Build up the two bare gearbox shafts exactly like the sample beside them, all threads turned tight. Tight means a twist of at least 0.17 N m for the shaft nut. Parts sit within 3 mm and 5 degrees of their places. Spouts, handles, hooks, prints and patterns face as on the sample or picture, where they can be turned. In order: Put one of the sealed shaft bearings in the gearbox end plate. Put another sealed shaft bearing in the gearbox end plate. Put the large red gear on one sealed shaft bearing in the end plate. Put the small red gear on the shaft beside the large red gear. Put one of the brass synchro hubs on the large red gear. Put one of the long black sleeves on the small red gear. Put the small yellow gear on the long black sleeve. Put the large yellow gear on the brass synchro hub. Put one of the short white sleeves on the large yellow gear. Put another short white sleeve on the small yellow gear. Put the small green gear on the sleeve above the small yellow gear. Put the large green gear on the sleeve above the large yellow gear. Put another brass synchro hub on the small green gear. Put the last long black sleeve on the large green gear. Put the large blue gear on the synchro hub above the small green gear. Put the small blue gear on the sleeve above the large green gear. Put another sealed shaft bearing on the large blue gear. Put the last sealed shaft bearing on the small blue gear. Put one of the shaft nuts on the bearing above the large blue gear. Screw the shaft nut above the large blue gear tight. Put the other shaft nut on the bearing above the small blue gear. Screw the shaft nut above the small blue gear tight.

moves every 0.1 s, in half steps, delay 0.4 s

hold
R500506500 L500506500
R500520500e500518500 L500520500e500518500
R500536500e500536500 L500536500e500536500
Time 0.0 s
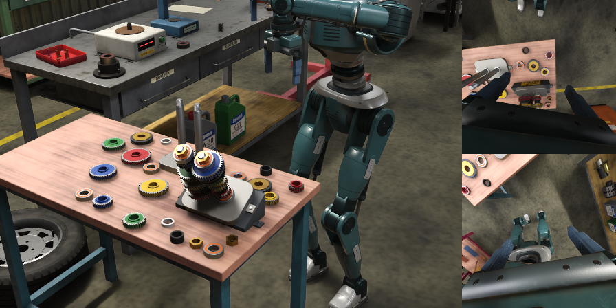C527 R522643770499600500441500581110e481602832 L530654668500600499559499420110e604611654

R500542500e500544500 L500544500e500544500
R500538500e500542500 L500540500e500542500
R500530500e502534499 L500530500e500534500
hold
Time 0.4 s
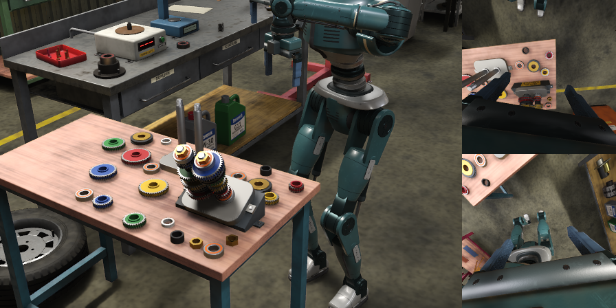C527 R522648770499600500441500581110e481606832 L531659668500600499559499420110e604615654

hold
L500500500
hold
hold
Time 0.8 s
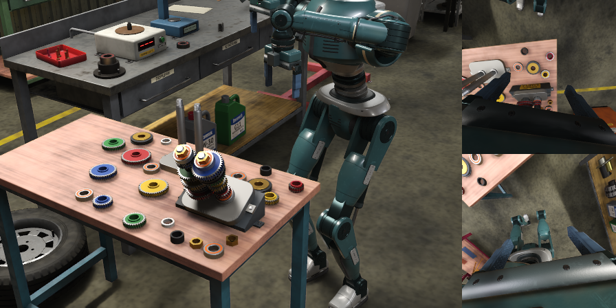C527 R522654770499600500441500581110e481613832 L530665668500600499559499420110e603622654

R492506509 L500500500500468500500
R482510519 L500500500500434500500
R465516536 L500500500500414500500
R451524550 L500500500500406500500e504486505
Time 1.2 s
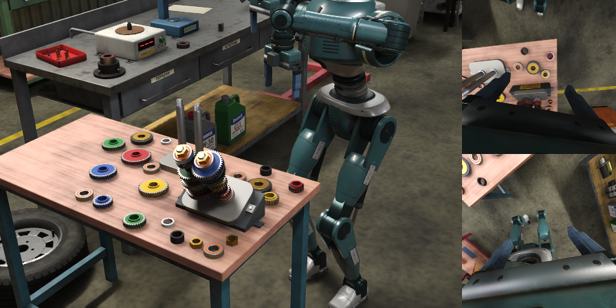C527 R522654770499600500441500581110e481613832 L530665668500600499559499420110e603622654

R442528562 L500500503500400500500
R438530566 L500500503500400500500
R436530567 L500500500500400500500
R436532567 L499500498500400500500e505484506
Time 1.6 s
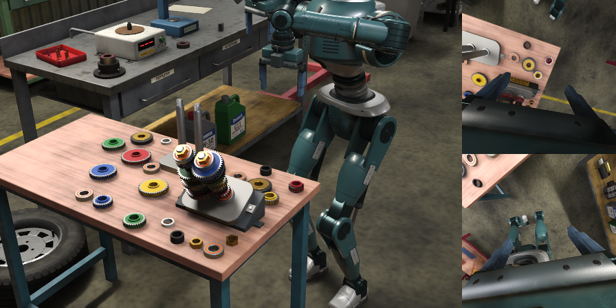C527 R515657777499600499441500581110e481620842 L531665668500600499594500466110e604620655

R436532567 L500500500500400500500
R435530566 L500498500500402500500
R439528562 L500500500500402500500
R447524553502500499500 L500500500500402500500e503482507
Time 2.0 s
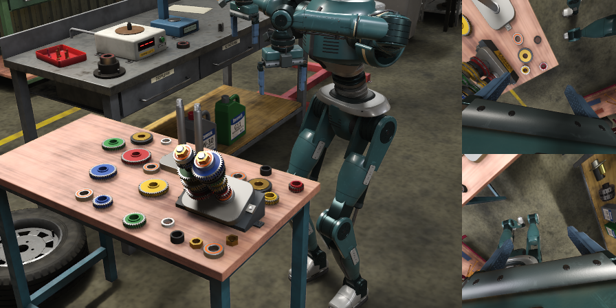C527 R501664792500600499441500581110e487634862 L530665668500600499592500540110e604618656

R463516537 L500500500500410500500
R478510523501500502500 L500500500500422500500
R489504509 L502502499500454500500
L502500499500484500500
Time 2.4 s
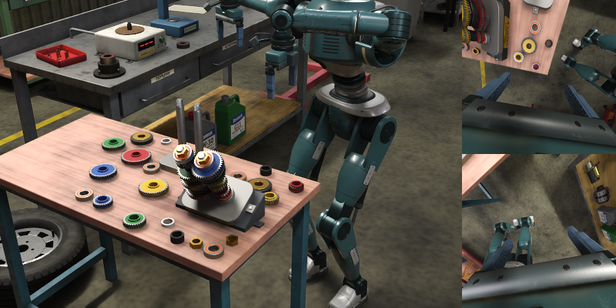C527 R489670805501600500441501581110e497643875 L530665668500600499541501591110e605615657

hold
hold
L506500501500504503460
L514502504501508507460
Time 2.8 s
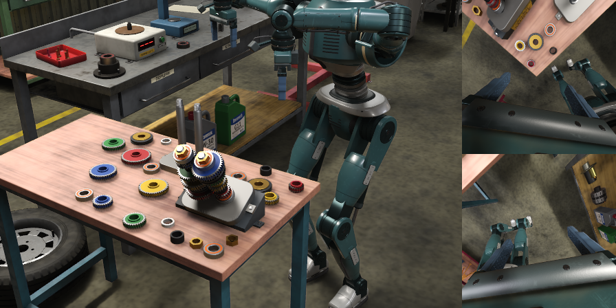C527 R485671808500600500441500581110e499644877 L531665668500600499505501600110e605613658

L525502505501514514463
L536502507502520519500
L543504509505524522500
L547504511506526523500
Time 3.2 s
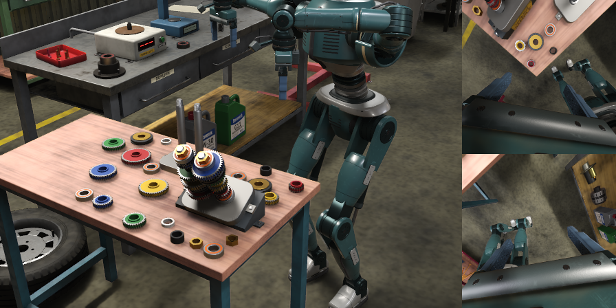C527 R485671808500600500441500581110e499644877 L531665668499600499507501600101e606613657

L547504511506528523500
L546504509508526522500
L546504509509526521500
L549504509510526522500
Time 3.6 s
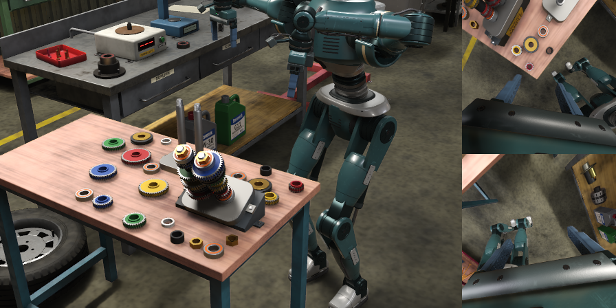C527 R486671808500600500441500581110e499644877 L541666670482598504525501597068e624620654

L549504509512526521500
L548504508512526521500
L548506508514526520500
L548504508515526519500
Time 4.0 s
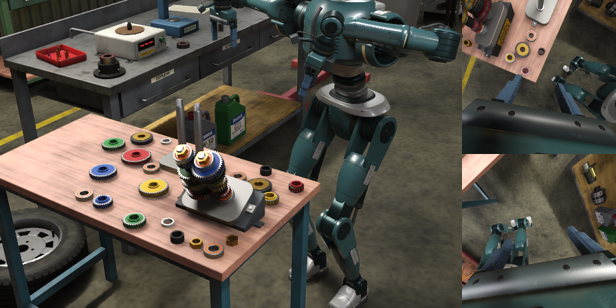C527 R486671808500600500441500581110e499644877 L551667672468593515544501590068e642632654

L548504508515526519500
L548506508515526519500
L548506508515526516500
L543504506516524513500
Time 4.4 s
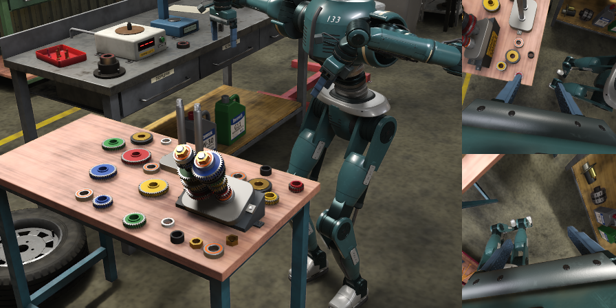C527 R486671808500600500441500581110e499644877 L562668674458585531561500580068e657643659

L535504505514520511500
L525502503510514510500e514522514
L517502502507510505500
L511502501504506502500
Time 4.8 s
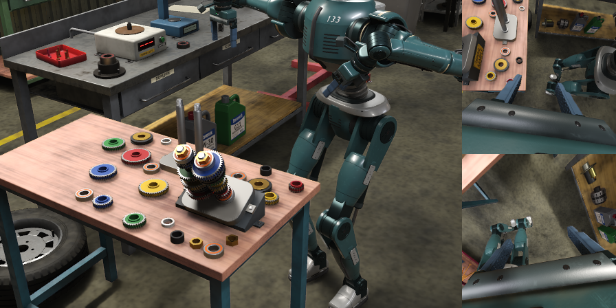C527 R486671808500600500441500581110e499644877 L572669676456575549575500567068e666650665

L506502501503504500500
L503500500
hold
hold
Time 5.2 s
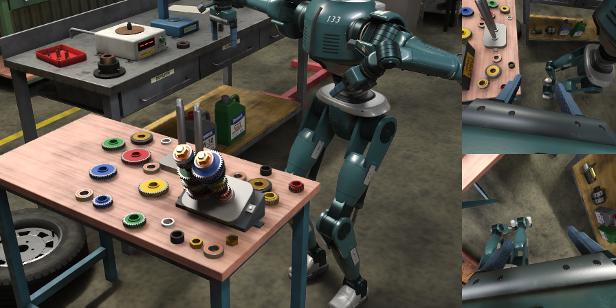C527 R486671808500600500441500581110e499644877 L576669676457570557580500560068e668654668

B503499497
B513496488
B526491476
B539487464
B548483456
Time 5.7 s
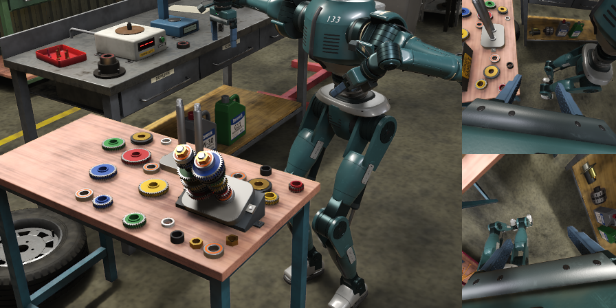C527 R485671809500600500441500581110e499644877 L576669676457569558581500559068e668654667

B554481450
B557480448
B555480449
L500500500 B549482454
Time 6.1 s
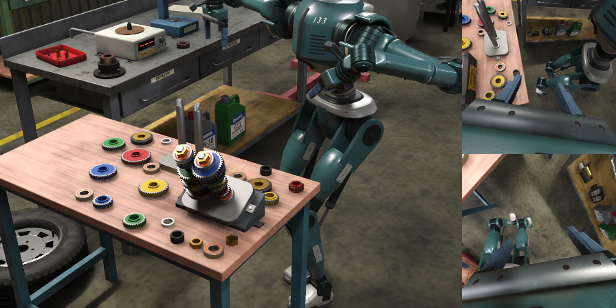C527 R476671813500600500448500585110e495644880 L555669674462569561585500553068e651654660

B541485461
B530490472
B517494484
hold
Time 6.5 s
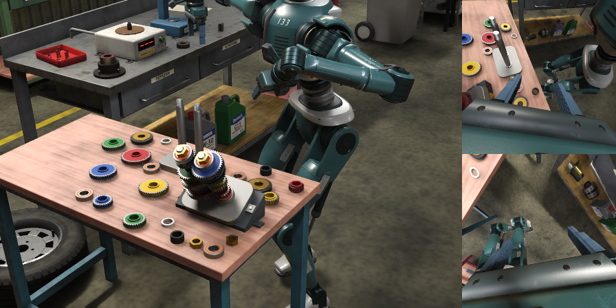C527 R455672826500600500463500593110e486644889 L510670675473569567593500537068e597654644

hold
hold
hold
hold
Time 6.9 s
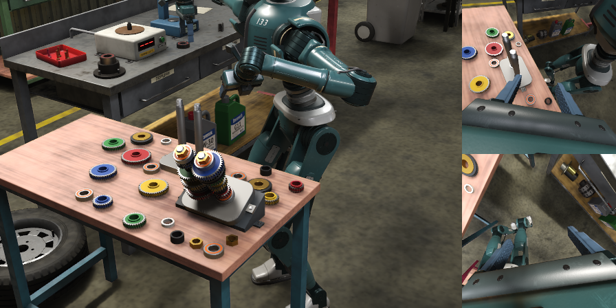C527 R449672831500600500468500595110e483644892 L495670677477569568595500532068e581654641

hold
hold
L500516500
L502534499
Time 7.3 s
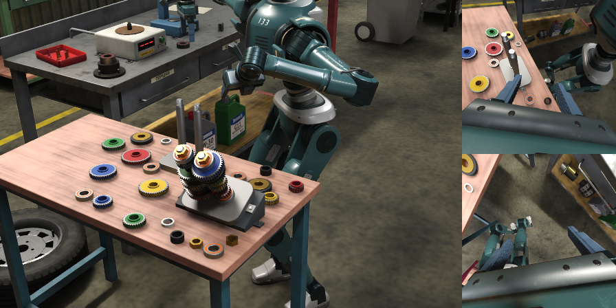C527 R450671831500600500468500595110e483644892 L496670677477569568595500532068e581654641

L502562496
L501586494
L502602496
L503606495e509508505
L503608495500498500500e504502502
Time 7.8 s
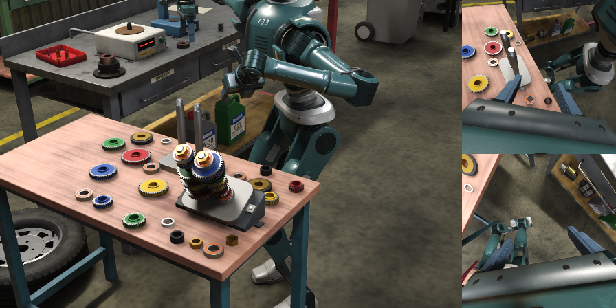C527 R450671831500600500468500595110e483644892 L496673677477569568595500532068e582654642

L502608493e489484493
L504608492497498500500e476472486
L504604492e465476482
L503586495e463486483
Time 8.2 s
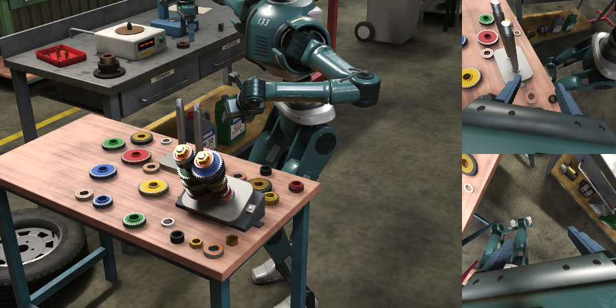C527 R450671831500600500468500595110e483644892 L497694676477569569595500532068e585655643

L502566496e467494488
L500544497e477498490
L500526497e485500494
L502514499e492500496
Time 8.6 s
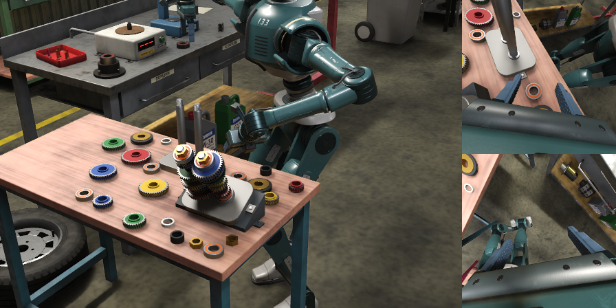C527 R450671831500600500468500595110e483644892 L497720675476569568594500533068e578650640

L500508500
hold
hold
hold
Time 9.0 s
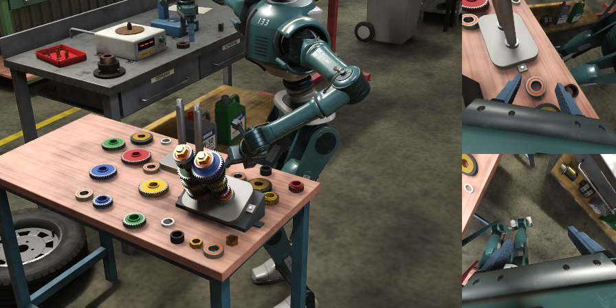C527 R450671831500600500468500595110e483644892 L497728674476569568594500533068e575650638

hold
L496512508
L494528515
L495542517
L496550514
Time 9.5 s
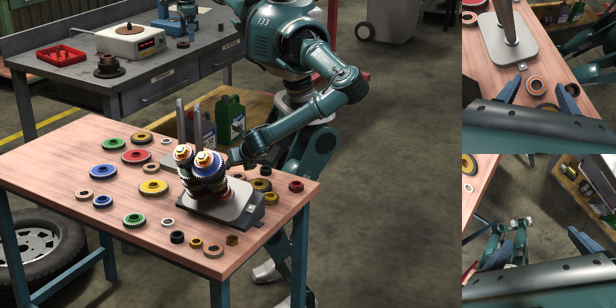C527 R450671831500600500468500595110e483644892 L497729674476569568594500533068e574650638

L498544510e469512497
L500532503e483512498
L501516502
L500506500
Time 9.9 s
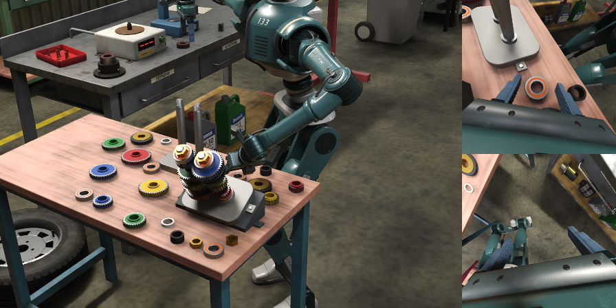C527 R450671831500600500468500595110e483644892 L496736677476569568594500533068e569650637

hold
L500500500499500498460
L500498500499500498460
L500500500500500500460
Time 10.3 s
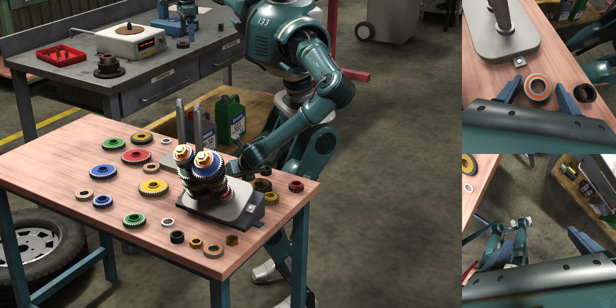C527 R450671831500600500468500595110e483644892 L496742678476569568594500533068e564653636

L500500500500500500460
L500500500500500500490
L500500500500500500490
L500500500500500500490
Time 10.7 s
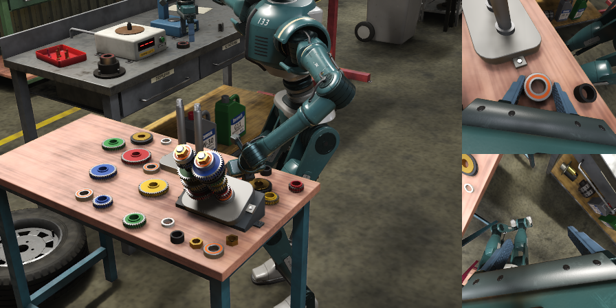C527 R450671831500600500468500595110e483644892 L496742678476570568594500533053e564653636

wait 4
L500484500
L498466501
L493438503501502502500
L488412507501506502500
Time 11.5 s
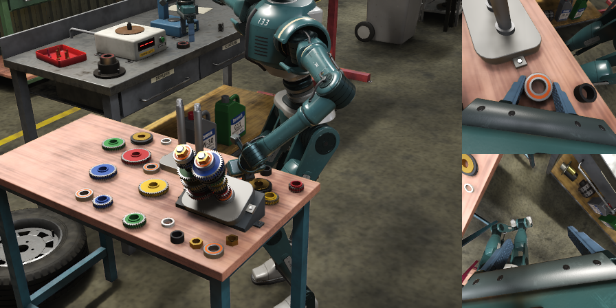C527 R450671831500600500468500595110e483644892 L496742678476570568594500533053e564652636

L479400512501510502500
L471398518502512499500
L467400519502514499500
L467400519501514502500
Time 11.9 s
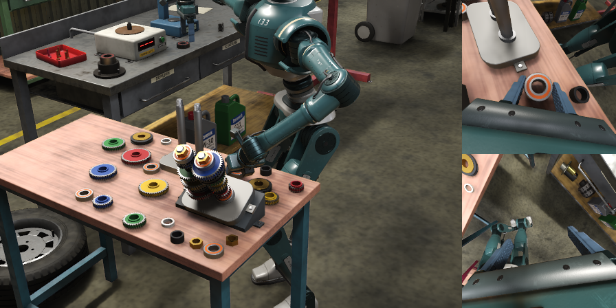C527 R450671831500600500468500595110e483644892 L495732678477570568595500532053e571650637

L468400521501514502500
L468400521500514500500
L467402519502514499500
Re498500501 L465402520503514500500e448476493
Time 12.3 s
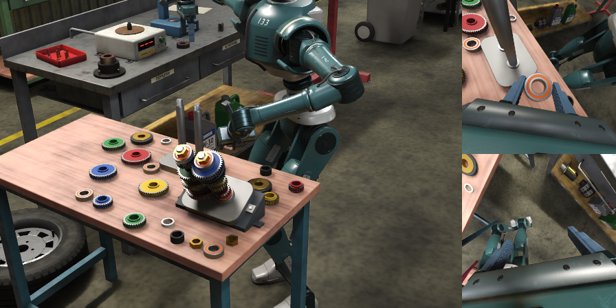C527 R450671831500600500468500595110e483644892 L489710682484570570597500523053e569649637

L460406524501518502500
L451418529500522500500
L436448539500528500500
L423476544501532502500
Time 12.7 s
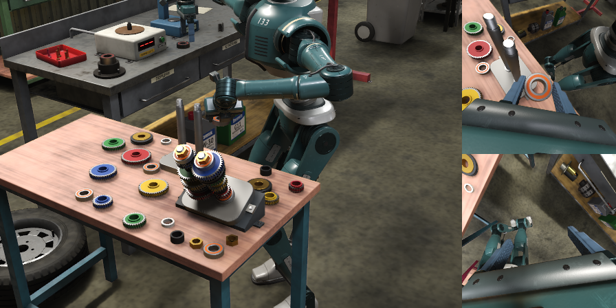C527 R450671831500600500468500595110e483644892 L483691686490570571599500514053e563647636

L418506548501534502500
L422524547500534500500
L436526539500528500500
L451522529500522500500
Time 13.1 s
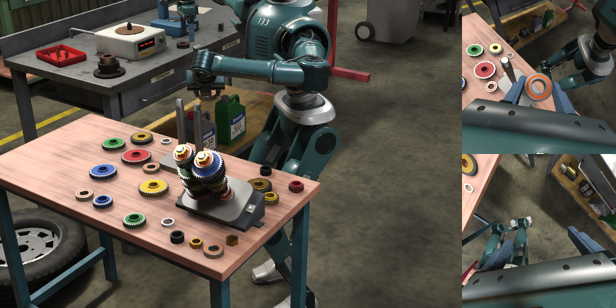C527 R450671831500600500468500595110e483644892 L473674692502570571600500497053e545640635

L468514518501514502500e452496526
L482508512501508502500e468496518
L489504506498504501500
L494502502
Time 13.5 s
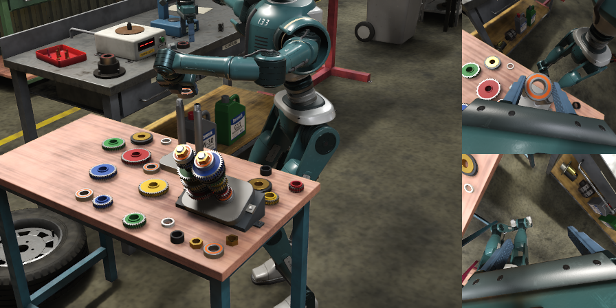C527 R450671831500600500468500595110e483644892 L456677702520569569596499473053e518639642

L497500500
hold
hold
hold
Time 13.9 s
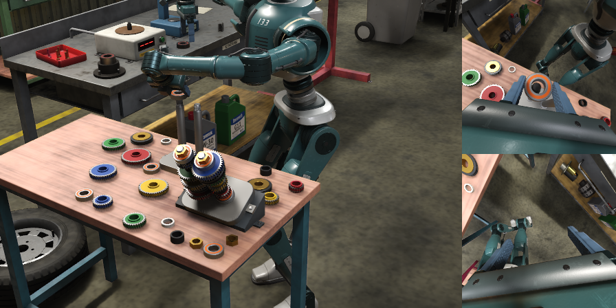C527 R450671831500600500468500595110e483645892 L451679705525569567594500465053e510639647

L503506503
L505514506
L507522505
L504528505
L503530503502502499500
L501530502
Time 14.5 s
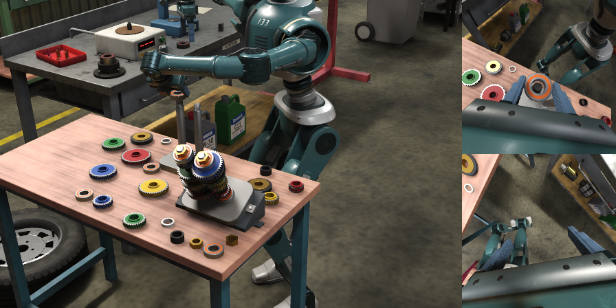C527 R450671831500600500468500595110e483645892 L451680706525570567594500465053e510640647

L500526500
L502520499
L503526500500500500500
L503534500
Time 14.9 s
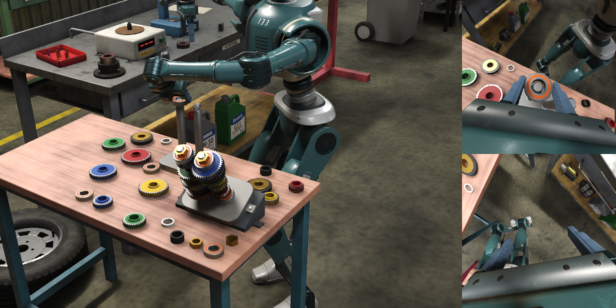C527 R450671831500600500468500595110e483645892 L452687706526569567593500465053e510643647

L503542500
L503550500
L503556500
L504552502
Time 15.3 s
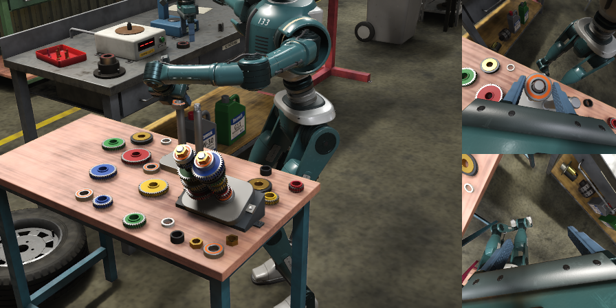C527 R450671831500600500468500595110e483644892 L452688706525569568594501465053e509643647

L504544502
hold
hold
L504542502
